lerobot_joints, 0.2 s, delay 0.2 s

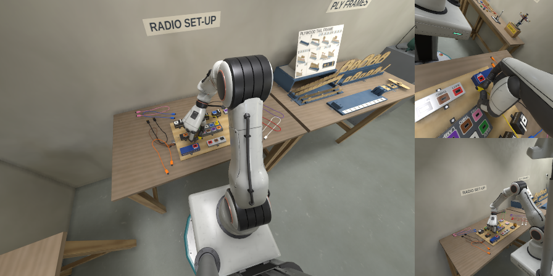R joints 1 28 103 -125 -93 66, 493 74 47, -3 -2 -100, -62 79 0, 0, tips 25 52 154, 26 80 157, 9 64 89, -14 61 80, -31 59 73. Torso joints 508. Base. Camera 13 139 714, 57 -15 -81, -25 -97 0
{"j1.pos": 1.5, "j2.pos": 27.7, "j3.pos": 102.6, "j4.pos": -124.8, "j5.pos": -93.3, "j6.pos": 66.4, "grip.pos": 0, "thumb_x.pos": 24.7, "thumb_y.pos": 52.5, "thumb_z.pos": 153.6, "index_x.pos": 25.7, "index_y.pos": 80.3, "index_z.pos": 156.9, "middle_x.pos": 9.4, "middle_y.pos": 63.6, "middle_z.pos": 89.2, "ring_x.pos": -14.4, "ring_y.pos": 61.0, "ring_z.pos": 79.8, "little_x.pos": -31.4, "little_y.pos": 58.9, "little_z.pos": 72.9, "t1.pos": 507.7, "forward.pos": 0.0, "left.pos": 0.0, "turn_left.pos": 0.0}

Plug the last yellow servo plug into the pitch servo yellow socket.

{"j1.pos": 1.3, "j2.pos": 28.3, "j3.pos": 103.0, "j4.pos": -125.5, "j5.pos": -91.9, "j6.pos": 65.5, "grip.pos": 0, "thumb_x.pos": 25.3, "thumb_y.pos": 58.8, "thumb_z.pos": 151.1, "index_x.pos": 27.2, "index_y.pos": 72.0, "index_z.pos": 152.2, "middle_x.pos": 9.3, "middle_y.pos": 63.7, "middle_z.pos": 89.1, "ring_x.pos": -14.9, "ring_y.pos": 60.8, "ring_z.pos": 80.0, "little_x.pos": -30.4, "little_y.pos": 59.9, "little_z.pos": 72.0, "t1.pos": 507.8, "forward.pos": 0.0, "left.pos": 0.1, "turn_left.pos": 0.0}
